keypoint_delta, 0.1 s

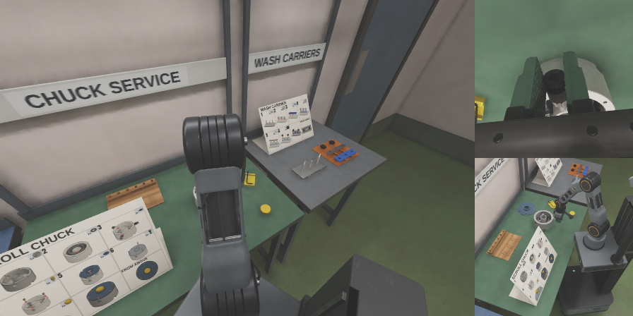R -70 654 445, 0 100 -1, -90 -1 -44, 21. Base. Head -59 41. Camera 765, 0 65 76, 100 0 0

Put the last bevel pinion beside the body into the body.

R505500504483500492521500508 B500500500
